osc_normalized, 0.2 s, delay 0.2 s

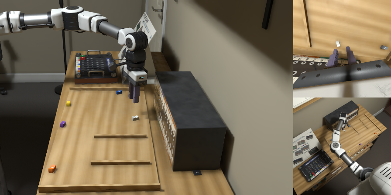R 854 -159 897, -1 0 -100, -44 90 1, 26. Base. Camera 874 -1287 1462, 2 89 -45, 100 0 5

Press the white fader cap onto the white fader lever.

[0.001, -0.005, -0.062, -0.001, 0.000, -0.007, 0.53, 0.000, 0.000, 0.000]
